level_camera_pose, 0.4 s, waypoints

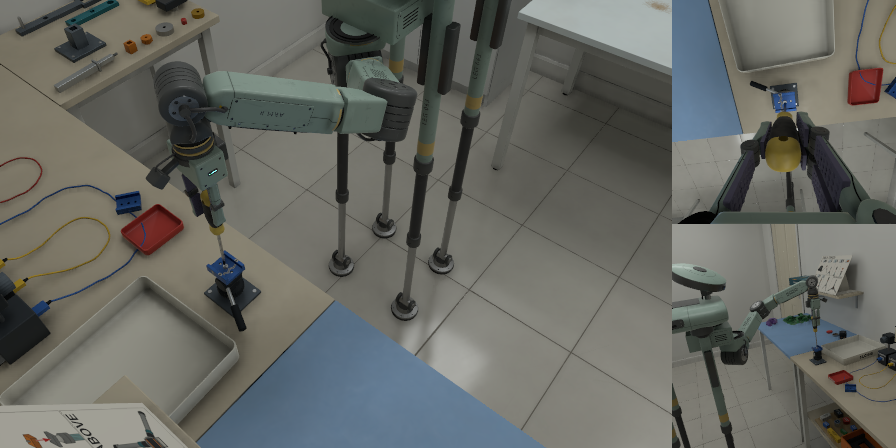R -228 758 676, 0 100 0, -68 0 73, 31. Base. Camera 1025, -1 76 65, 100 1 0
R443689419500600500432500573031 B500500500

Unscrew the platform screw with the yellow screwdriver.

R442689419500600500520500598000
